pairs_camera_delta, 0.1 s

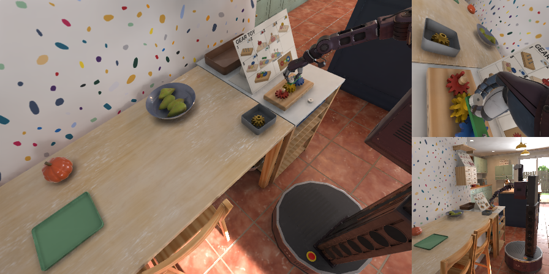R 437 -296 1034, 11 57 81, -98 -6 18, 19, tips 12 24 104, 20 56 105, 5 55 104, -8 33 52, -17 33 47. Base. Camera 809, -11 -58 -81

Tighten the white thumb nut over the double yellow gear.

position x=-1 y=+1 z=-1 rotation rx=+1.0 ry=+8.4 rz=+11.8 grip=-15 thumb thumb_x=+2 thumb_y=+13 thumb_z=-4 index index_x=-1 index_y=-6 index_z=-2 middle middle_x=+0 middle_y=-4 middle_z=-1 ring ring_x=+0 ring_y=+0 ring_z=-2 little little_x=+0 little_y=+0 little_z=-1 | base forward=+0 left=+0 turn_left=+0.0
